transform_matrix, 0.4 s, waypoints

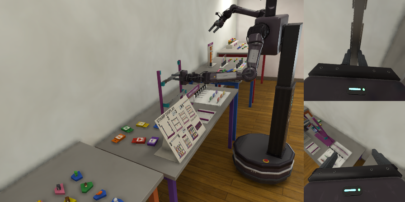R 629 -222 582, 51 54 -66, 75 -66 4, 110. L 601 532 315, 99 12 0, 0 0 -100, 21. Base. Camera -366 1824 800, 64 -66 -39, -75 -65 -11
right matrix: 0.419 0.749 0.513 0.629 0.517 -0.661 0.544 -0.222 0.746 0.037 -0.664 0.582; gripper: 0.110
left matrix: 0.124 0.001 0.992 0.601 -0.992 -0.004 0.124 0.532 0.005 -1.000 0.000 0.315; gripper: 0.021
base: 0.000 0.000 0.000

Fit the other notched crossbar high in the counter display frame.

right matrix: 0.419 0.749 0.513 0.628 0.517 -0.661 0.544 -0.223 0.747 0.037 -0.664 0.582
left matrix: 0.124 0.002 0.992 0.600 -0.992 -0.004 0.124 0.532 0.004 -1.000 0.002 0.311; gripper: 0.049
